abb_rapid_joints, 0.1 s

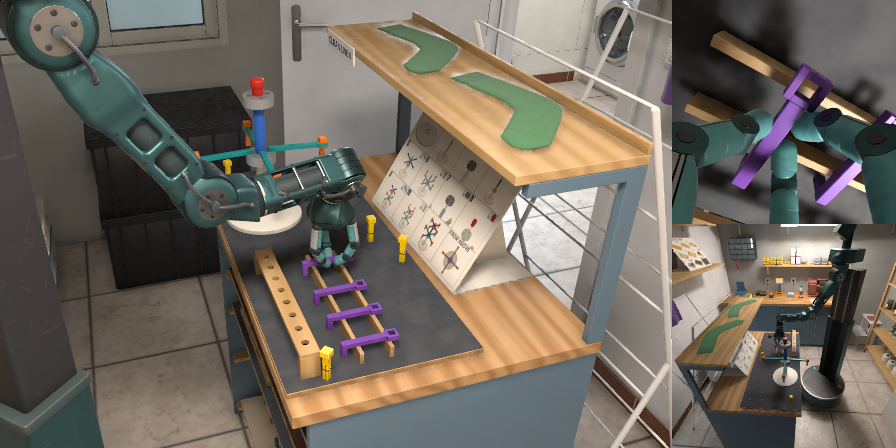R joints 32 26 67 39 -84 101, 506 -181 66, 0 0 -100, -69 -72 0, 13, tips 0 -18 153, 13 7 151, -11 6 152. Torso joints 838. Base. Camera -533 -722 834, 77 39 -51, 46 -89 1
MoveAbsJ [31.6,25.6,67.1,39.1,-84.2,101.0], vmax, fine, tool0;
g_MoveTo 13.2;
Set_thumb [0.0,-17.5,153.1];
Set_index [12.6,7.3,151.3];
Set_middle [-11.0,6.3,152.1];
Set_torso [837.6];
Set_base [0.0,0.0,0.0];

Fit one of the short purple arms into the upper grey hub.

MoveAbsJ [30.0,27.0,73.1,38.8,-89.8,106.0], vmax, fine, tool0;
g_MoveTo 0.0;
Set_thumb [0.0,-8.6,149.2];
Set_index [9.7,3.3,150.3];
Set_middle [-7.4,2.3,149.9];
